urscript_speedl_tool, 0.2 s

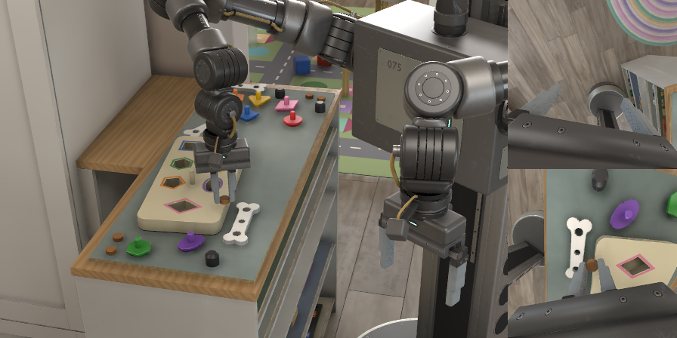R -97 944 1499, 0 100 0, -99 0 -15, 21. L 211 766 979, 0 100 0, -67 0 75, 110. Base. Camera 1024, -2 51 86, 100 4 0

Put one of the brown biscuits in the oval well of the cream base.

speedl(in_tool([-0.242, 0.044, 0.009, 0.00, 0.03, 0.74]), a=5) # right
rq_move(216) # right
speedl(in_tool([0.000, 0.000, 0.000, 0.00, 0.00, 0.00]), a=5) # left
rq_move(0) # left
set_base([0.000, 0.000, 0.00])
